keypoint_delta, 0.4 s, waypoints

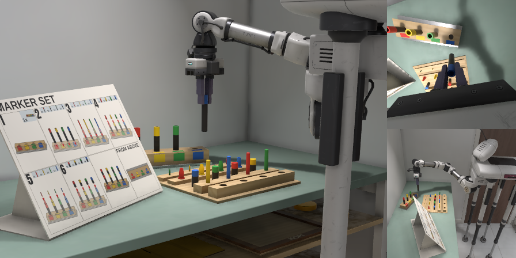R 34 231 1856, 0 100 -2, 76 2 65, 17. Base. Camera 429, 0 17 99, 100 -1 0

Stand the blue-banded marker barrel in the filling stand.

R474542545512500514487499492
